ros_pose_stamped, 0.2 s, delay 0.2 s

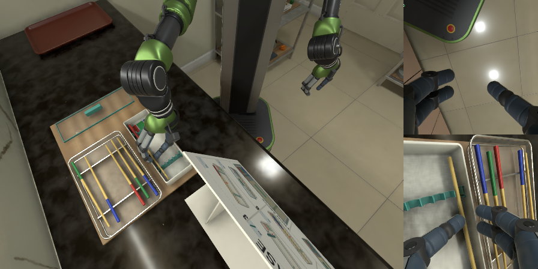R 552 -338 263, 48 -36 -80, 45 -68 58, 13, tips 0 -16 146, 12 14 147, -12 14 147. L 173 264 109, 0 1 -100, -34 94 1, 40, tips 0 29 146, 12 -28 147, -12 -28 147. Base. Camera 780 -157 773, -50 -7 -86, -3 100 -6
right_pose: {position: {x: 0.5516, y: -0.3379, z: 0.2629}, orientation: {x: 0.898, y: 0.302, z: 0.182, w: 0.263}}
right_gripper: {position: 0.0126}
right_thumb: {thumb_x: 0.0000, thumb_y: -0.0156, thumb_z: 0.1460}
right_index: {index_x: 0.0115, index_y: 0.0144, index_z: 0.1467}
right_middle: {middle_x: -0.0115, middle_y: 0.0139, middle_z: 0.1469}
left_pose: {position: {x: 0.1735, y: 0.2641, z: 0.1089}, orientation: {x: -0.172, y: 0.985, z: 0.003, w: 0.001}}
left_gripper: {position: 0.0400}
left_thumb: {thumb_x: 0.0000, thumb_y: 0.0291, thumb_z: 0.1456}
left_index: {index_x: 0.0115, index_y: -0.0279, index_z: 0.1468}
left_middle: {middle_x: -0.0115, middle_y: -0.0279, middle_z: 0.1468}
base: {forward: 0.0000, left: 0.0000, turn_left: 0.000}

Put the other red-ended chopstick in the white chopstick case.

right_pose: {position: {x: 0.5519, y: -0.3386, z: 0.2673}, orientation: {x: 0.897, y: 0.306, z: 0.182, w: 0.262}}
right_gripper: {position: 0.0131}
right_thumb: {thumb_x: 0.0000, thumb_y: -0.0158, thumb_z: 0.1460}
right_index: {index_x: 0.0115, index_y: 0.0149, index_z: 0.1464}
right_middle: {middle_x: -0.0115, middle_y: 0.0142, middle_z: 0.1469}
left_gripper: {position: 0.0399}
left_thumb: {thumb_x: 0.0000, thumb_y: 0.0290, thumb_z: 0.1450}
left_index: {index_x: 0.0115, index_y: -0.0275, index_z: 0.1466}
left_middle: {middle_x: -0.0115, middle_y: -0.0275, middle_z: 0.1466}
